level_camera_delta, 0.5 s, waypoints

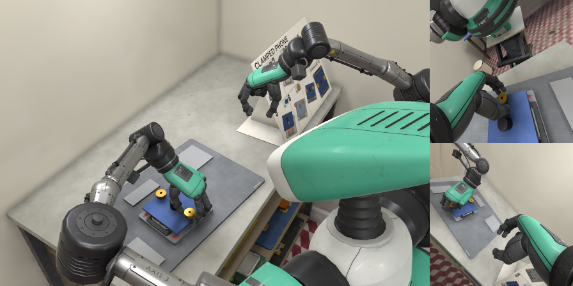R 105 545 780, -1 100 0, -96 -1 29, 34, tips 15 22 124, 24 71 125, 6 72 125, -10 41 66, -21 39 60. L -73 735 616, -1 100 -1, -92 -1 39, 31, tips 15 -24 125, 24 -70 125, 6 -70 125, -10 -41 59, -22 -40 53. Base. Camera 795, -1 64 77, 100 1 0

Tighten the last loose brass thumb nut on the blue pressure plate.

R500499500500500500499t500499500l500500500 L500499499502370501501t500500500i500499500r500501506l500500506 B500500500
